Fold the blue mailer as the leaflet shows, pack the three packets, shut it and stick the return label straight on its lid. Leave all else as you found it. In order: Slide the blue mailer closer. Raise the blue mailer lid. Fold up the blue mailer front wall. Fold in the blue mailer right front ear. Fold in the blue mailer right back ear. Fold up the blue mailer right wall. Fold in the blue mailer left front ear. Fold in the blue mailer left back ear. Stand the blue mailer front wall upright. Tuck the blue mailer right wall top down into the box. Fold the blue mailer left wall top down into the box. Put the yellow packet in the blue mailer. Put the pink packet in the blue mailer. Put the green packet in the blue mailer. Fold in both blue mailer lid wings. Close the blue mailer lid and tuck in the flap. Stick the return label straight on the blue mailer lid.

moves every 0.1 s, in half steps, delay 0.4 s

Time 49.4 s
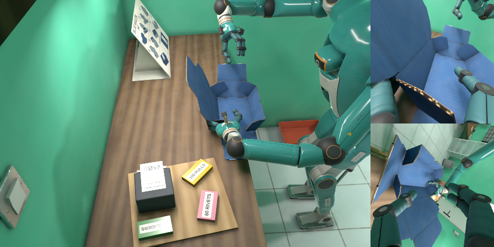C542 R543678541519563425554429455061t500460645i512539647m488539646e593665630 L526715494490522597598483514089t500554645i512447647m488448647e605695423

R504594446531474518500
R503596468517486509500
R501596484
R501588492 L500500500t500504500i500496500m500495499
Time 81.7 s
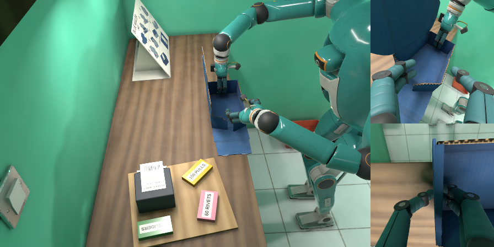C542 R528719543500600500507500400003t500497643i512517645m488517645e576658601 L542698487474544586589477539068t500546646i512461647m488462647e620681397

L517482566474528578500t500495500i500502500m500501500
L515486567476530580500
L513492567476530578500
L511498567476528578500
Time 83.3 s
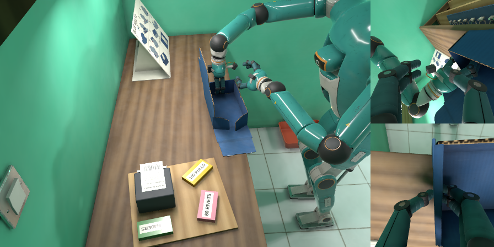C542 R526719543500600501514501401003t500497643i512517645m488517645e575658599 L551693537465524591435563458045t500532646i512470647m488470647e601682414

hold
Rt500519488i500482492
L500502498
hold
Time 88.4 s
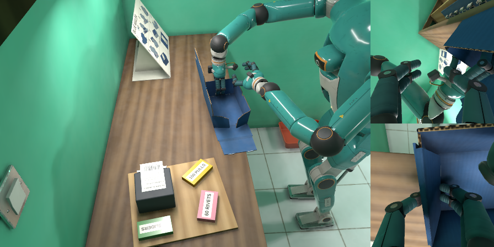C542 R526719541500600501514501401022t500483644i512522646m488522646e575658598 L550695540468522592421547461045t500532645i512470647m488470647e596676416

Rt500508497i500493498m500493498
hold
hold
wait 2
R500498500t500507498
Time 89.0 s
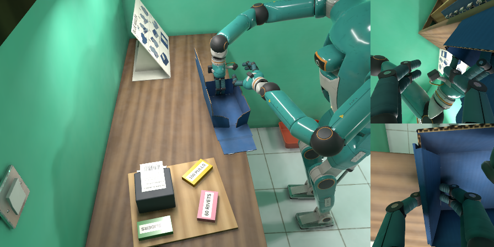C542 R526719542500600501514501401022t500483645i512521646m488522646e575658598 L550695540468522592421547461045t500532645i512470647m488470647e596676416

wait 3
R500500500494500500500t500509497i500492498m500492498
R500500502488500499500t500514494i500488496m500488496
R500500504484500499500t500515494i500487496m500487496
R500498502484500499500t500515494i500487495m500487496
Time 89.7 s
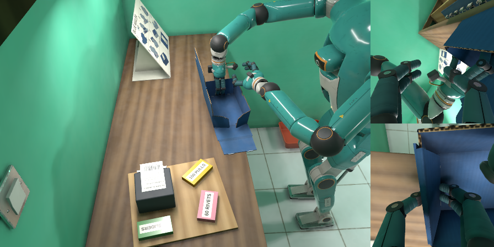C542 R526719542500600501514501401021t500483645i512521646m488521646e575657598 L550695540468522592421547461045t500532645i512470647m488470647e596676416

R500498502486500497500i500486495
R500500502488500497500t500513495
R500500502492500499500
hold
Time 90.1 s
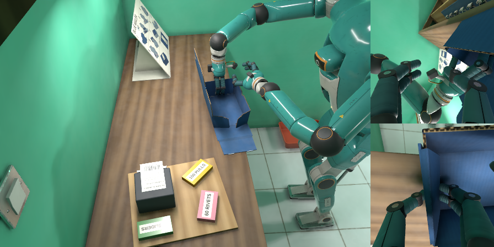C542 R526719542501600493514493401019t500485644i512521646m488521646e576659601 L550695540468522592421547461045t500532645i512470647m488470647e596676416

hold
hold
Rt500520491i500480492m500481493
Rt500522489i500478491m500479492
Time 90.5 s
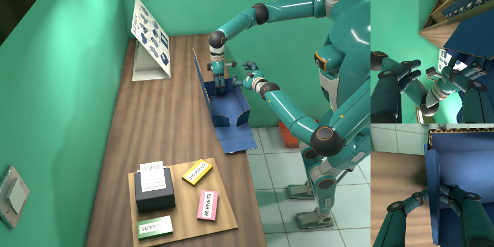C542 R526719542502599485514485402018t500486644i512520646m488520646e577660604 L550695540468522592421547461045t500532645i512470647m488470647e596676416

Rt500523488i500477490m500478491
hold
hold
Rt500522489
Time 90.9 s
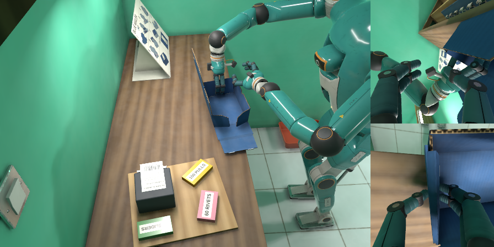C542 R526718542502599485514485402017t500486644i512520646m488520646e577660604 L550695540468522592421547461045t500532645i512470647m488470647e596676416

hold
hold
L486494475488488473500
L472490448478476446500
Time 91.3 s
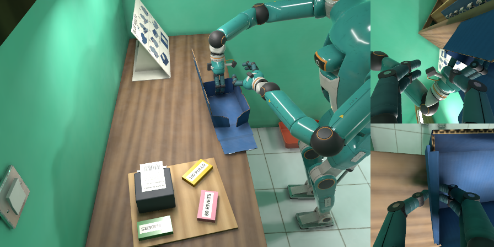C542 R526718542502599485514485402015t500487643i512519646m488519646e577660604 L550695540468522592421547461045t500532645i512470647m488470647e596676416

L461504435475472436500
L457532436475472436500
L458556449477474440500
L465574465480478448500
L479580480486486469500
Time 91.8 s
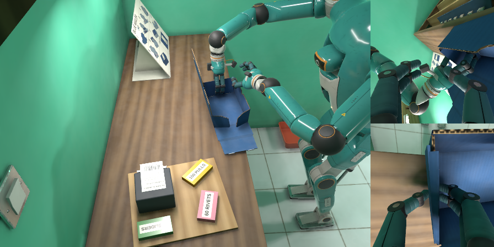C542 R526718542502599485514485402015t500487644i512519646m488519646e577660604 L547694534466536587435558450045t500532645i512470647m488470647e595671414

L491574489
L498558494
R500500500498500500500 L498538496
R500500502494500500500 L500520500
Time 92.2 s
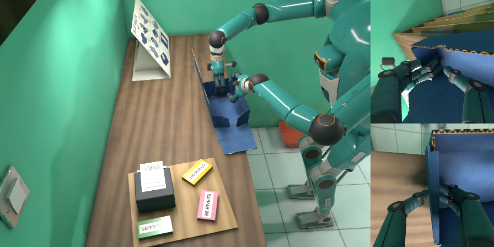C542 R526719542502599485514485402015t500487644i512519646m488519646e577660604 L538706522473564572476567430045t500532645i512470647m488470647e590662415

R500498502492498499500
R498496502490498499500 Lt500505501
R498496502490500497500 Lt500506502
R500496502490500497500 Lt500507502
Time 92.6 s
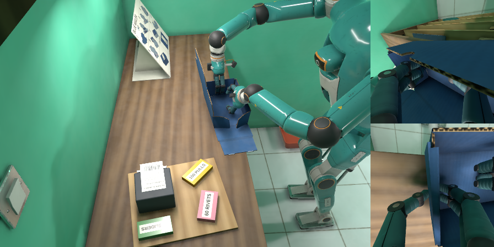C542 R526719542502599485514485402015t500487644i512519646m488519646e577660604 L537718521474567570480567428042t500529645i512470647m488470647e591668417

R500496504490500499500 Lt500508502
R500498502492500499500 Lt500509502
Rt500521490i500477489 Lt500510502
Lt500511502
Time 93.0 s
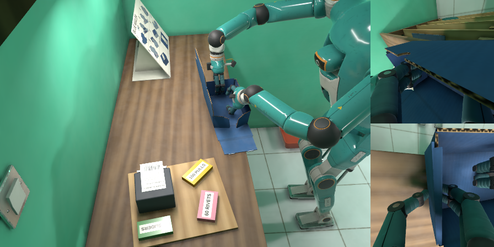C542 R526719542503598479514479403015t500487643i512519646m488519646e579661606 L537719521474567569480566428040t500527644i512470647m488470647e591668417

Lt500511502
Lt500512502
R500494502494500500500 L500510500t500512502
R500494504488500499500 L500512498t500513502
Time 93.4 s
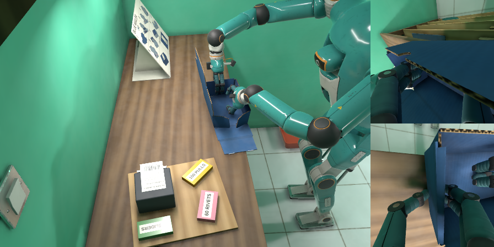C542 R526719543504597475514475404015t500487644i512519646m488519646e579662608 L537718521474567569480567428041t500528645i512470647m488470647e591668417

R500494504484500497500e509502519
R498494504484500497500 Lt500514502
R498492504484502499500 Lt500515502
R500492504484502499500 Lt500516502
L502514498t500517502
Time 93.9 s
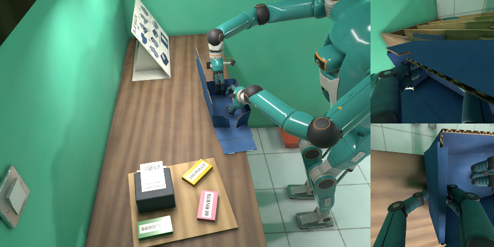C542 R526719543504595470514470406015t500487644i512519646m488519646e580663609 L537718521474567570480567428041t500528645i512470647m488470647e591668417

Rt500520491i500476489m500478490
Lt500518502
R498496502
Rt500519492i500478490m500479491 Lt500519502
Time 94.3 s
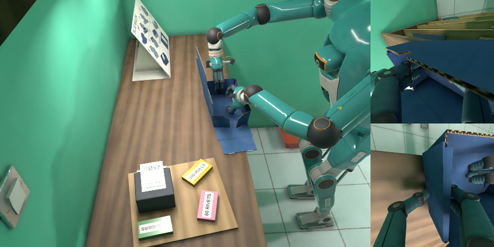C542 R526718543505592461513460409015t500488644i512519646m488519647e582664612 L537718521474567570480567428042t500528645i512470647m488470647e591668417

R498494504504500500500t500516493i500480491m500482492 Lt500519502
R500494506510500501500t500513495i500482492m500484493 Lt500519502
R497494508514500501500t500512495i500483492m500485494
R497494510514500501500t500511496i500484493m500486494 Lt500519502
R497494512514500501500t500511496m500487495
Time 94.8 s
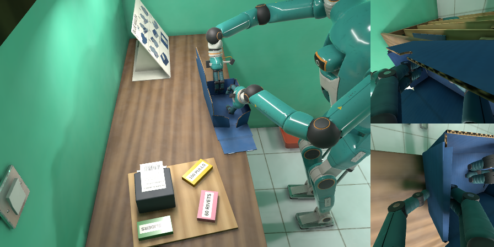C542 R526718543505592461513461409015t500487644i512519646m488519647e582664612 L537718521474567570480567429043t500529645i512470647m488470647e591668417

R497496514514498501500t500510496i500485494
R495496512510500501500
Ri500486494m500488496
hold
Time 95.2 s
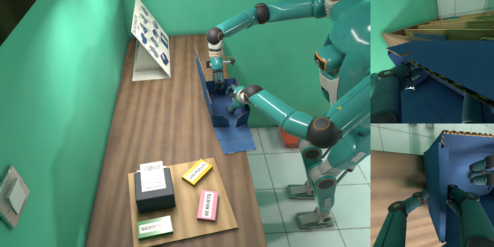C542 R526718544504595469513469406016t500486645i512519646m488519647e580662610 L537718522474566570479567429043t500530645i512470647m488470647e591668417

Rt500510496m500489496
Rt500513495i500484493m500486495
R497496510t500521489i500478489m500480491
Rt500522489i500477489m500479491
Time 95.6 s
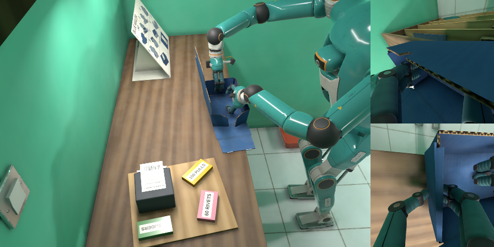C542 R526718545504597476514475404016t500486645i512519646m488519646e579661609 L537718522474566570479567429043t500530645i512470647m488470647e591668417

R497494512t500523488i500475488m500477490
R497494512t500522489
R497494512
R497494514
hold
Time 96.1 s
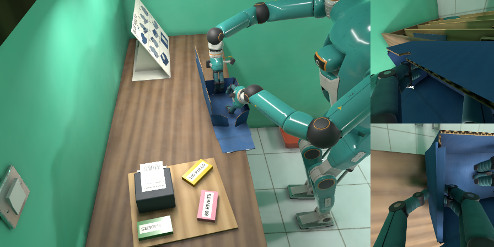C542 R526718545504597476514475404014t500488645i512518646m488518646e579661609 L537718522474566570479567429043t500530645i512470647m488470647e591668417

hold
Lt500519501
hold
L503516492
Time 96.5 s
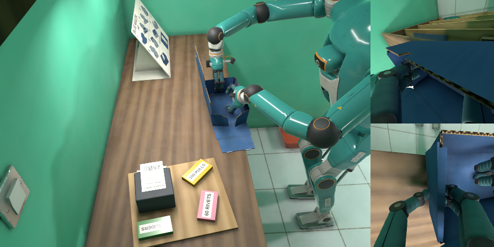C542 R526718545504597476514475404013t500488644i512518646m488518646e579661609 L537718522473566570479567429043t500530645i512470647m488470647e591668417

R498498506 L502508494
R500500504 L502492496t500523501i500496500m500496500
R500500504 L504450494t500532499i500487500m500487500
R500500504 L509410491t500538495i500480500m500479500
L513408487502498494500t500525497i500474500m500474500
L518436481507494485500t500513500i500476500m500473500
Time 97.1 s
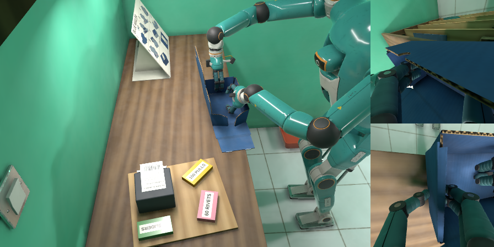C542 R526718546504597476514476404013t500488644i512518646m488518646e579661610 L537717522474566570479567429044t500531645i512470647m488470647e591668417

L519456467517482463500t500505503i500478500m500478500
L516462453527472442500t500501504
L513472437531470432500t500500502i500489499m500491499e538496457
L512482429532468430500t500502500
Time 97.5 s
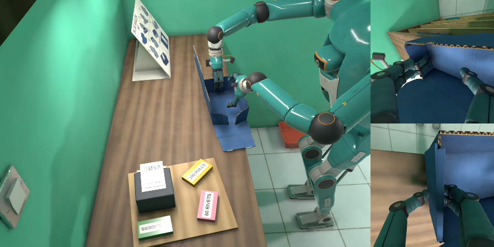C542 R525717546504597476514476404013t500488645i512518645m488518646e580660610 L539703519474567569482567428100t500569643i512452647m488451647e591660413

L508494422532468430500
L507506416532468430500
L503520414530468430500
L496528419529468432500
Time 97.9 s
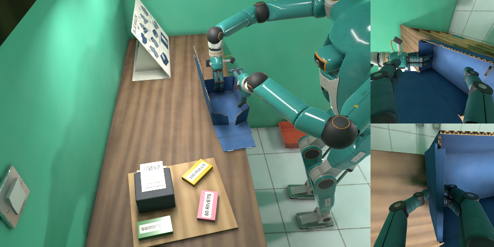C542 R525718546504597476514476404013t500488645i512518645m488518646e580661610 L543694510486562577522578441126t500574646i512429647m488429647e597658405

L492538429531468432500
L489546439531468432500e530552498
L484554455531468432500e527576514
L480558470529470436500e520580526
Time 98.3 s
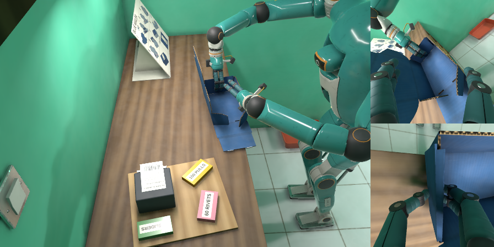C542 R525718546504597476514476404013t500488645i512517645m488517646e580661610 L544694492494548587572562470126t500575645i512426646m488426646e608662397

L478556496522478454500e504562530
L477544516510488477500e489542531
L485526517503496492500e490524521
hold
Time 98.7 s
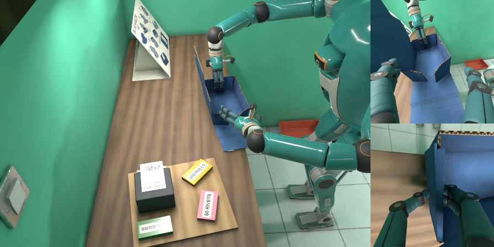C542 R525717546504597476514476404013t500488645i512517645m488517646e580661610 L542703479492530595598520502126t500575645i512426646m488426646e615673396

L500500500500500500500
hold
hold
Lt500504498i500496498m500495498
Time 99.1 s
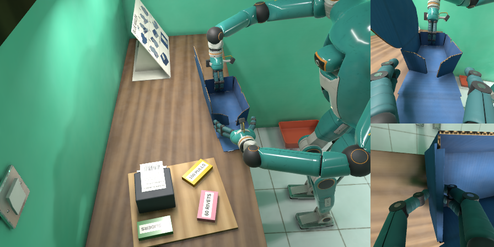C542 R525718546504597476514476404013t500488645i512517645m488517646e580661610 L537712480488523597599497513126t500576645i512426646m488426646e614684402

Lt500513492i500486493m500486493
Lt500521485i500477486m500477486
Lt500523482i500476484m500477484
Lt500516487m500483488
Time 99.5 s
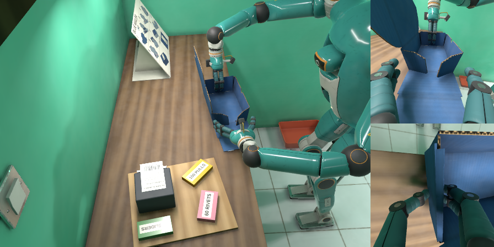C542 R525718546504597476514476404013t500488645i512517645m488517646e580661610 L537712480488523597599496513126t500576645i512426646m488426646e614684402

Lm500491493
R500500500
hold
L500500504t500496504i500505503m500505503
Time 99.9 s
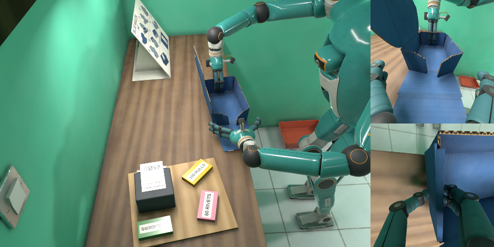C542 R525718546504597476514476404013t500488645i512517645m488517646e580661610 L537712480488523597599496513126t500597630i512403633m488403633e614684402

L496504526500498500500t500488510i500513508m500513508
L492508550t500488510i500513509
L491508561500498500500t500492506i500512508m500512508
L491508559500496500500t500493505i500503502m500503502
L495506538t500498501i500503501m500501500
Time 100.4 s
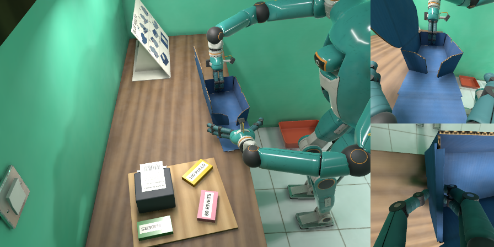C542 R525718546504597476514476404013t500488645i512517645m488517646e580661610 L537712481488523597599497513126t500602626i512399629m488399629e614684402

Lt500492504i500507503m500505502
Lt500498502i500503502m500503503
Lt500493504i500506503m500507504
Lt500484507i500513506m500513506
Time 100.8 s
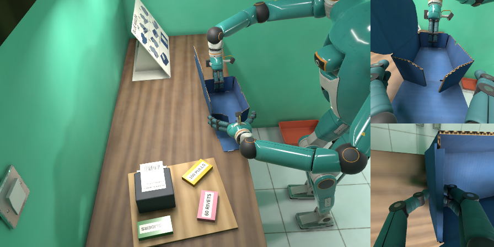C542 R525718546504597476514476404013t500488645i512517645m488517646e580661610 L535714493486523596599497515126t500590636i512413639m488412638e611687407

Lt500477508i500518507m500517506
Lt500486505i500513505m500509503
Rm500479491 Lt500489505i500511505m500507503
Lt500492504i500509504m500505502
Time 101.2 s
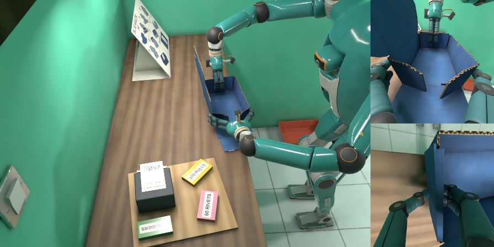C542 R525718546504597476514476404013t500488645i512517645m488517646e580661610 L535714494486523596599497515126t500586639i512415640m488415640e611687408

Li500510505m500504502
Lt500493504i500507504m500503502
Lt500496502i500506503m500501501
R500500498502500502500t500520490i500479490m500482493 Lt500499501i500503502m500499500
R500498498510500503500t500515494i500483493m500487496 Lt500500499i500502501m500498499
R500498498520500504500t500510496i500487495m500491497 Lt500501500m500498499
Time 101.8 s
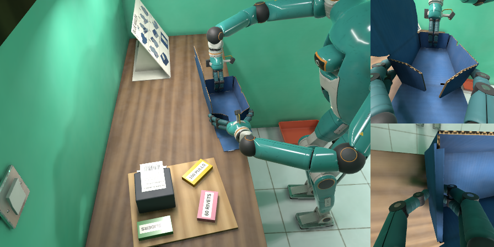C542 R525718546504597476514476404013t500488645i512517645m488517646e580661610 L535714494486523596599497515126t500583640i512416640m488420642e611687408

R500498496526500504500t500507497i500490496m500494498 Lt500501500i500502501m500497499
R500498496526500504500t500506498i500492498m500495499 Lt500501500m500497499
R500498498518500501500t500506498i500495499m500497499 Lt500498501i500503501m500500501
Rt500506498i500497500m500498500 Li500503502m500502501
Ri500498500m500499500 Li500502501
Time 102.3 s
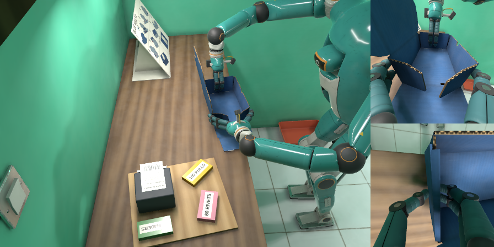C542 R525718546502599484514484402014t500486646i512517645m488517646e578659608 L535714494486523596599497515126t500585639i512415640m488418642e611687408

Rt500506498i500499500 Lm500501500
Rt500505498m500499500 Lt500497501m500501500
L502500502t500492504i500506503m500504502
L502500506t500486506i500511505m500509504
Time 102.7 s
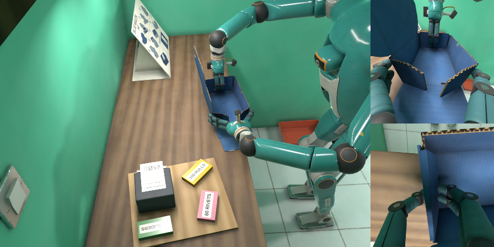C542 R526717546501600497514497401016t500484646i512516645m488517646e576657603 L535714494486523596599497515126t500586639i512417641m488417641e611687408

L502500506t500479509i500518508m500515506
Ri500499500m500499500 L501500508t500478509i500520508m500515506
L502500506500498500500i500514505
Li500513505m500512505
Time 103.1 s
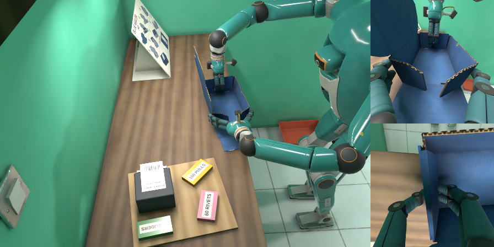C542 R525717546501600497514497401017t500484646i512518646m488518647e576657603 L535714494486523596599497515126t500584640i512416641m488419642e611687408

Lt500491504i500509504m500508504
Lt500495502i500507503m500506502
Lt500497501i500504502m500504501
Lt500498500i500501500m500501500
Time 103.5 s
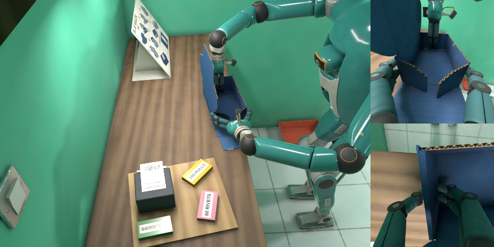C542 R525718547501600497514497401018t500482647i512517646m488517647e576657603 L536714495485523596599497516126t500575645i512424645m488426645e611687408

Lt500499500i500499500m500499500
Lt500501499i500498499m500498499
Lt500502499i500497499m500497499
Lt500504498i500497498m500497498
Ri500500501 Lt500508495i500493495m500492495
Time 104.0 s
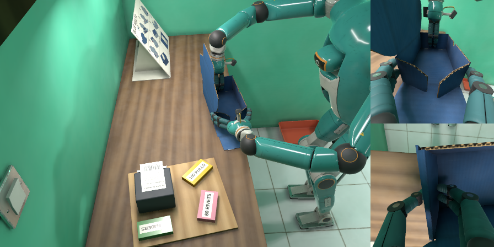C542 R525718547501600497514497401018t500482647i512517646m488518647e576657603 L536714495485523596599497516126t500577644i512424645m488426646e611687408

Lt500508495
Lt500507495m500494496
Rt500505498i500498499m500498499 Lt500504497m500499499
Ri500497499 Lt500501500i500501501m500501501
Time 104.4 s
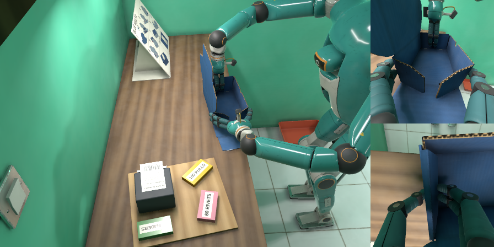C542 R525718546501600497514497401017t500483646i512517646m488518647e576657603 L536714495485523596599497516126t500581642i512419643m488421644e611687408

Lt500497502i500502501m500502501
Lt500486507i500510505m500510505
Lt500475510i500520508m500519507
Lt500473510i500523509m500521508
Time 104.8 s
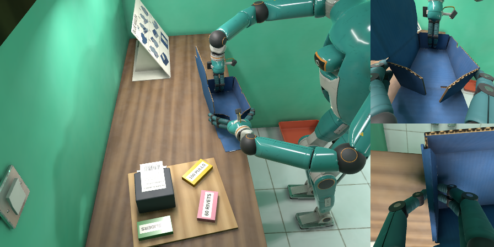C542 R526717546501600497514497401014t500486645i512517646m488518647e576657603 L536714495485523596599497516126t500589637i512414639m488415640e611687408

Lt500480507m500518506
Lt500481507i500515506m500518507
Lt500488505i500509504m500511505
Lt500493504i500504503m500507504
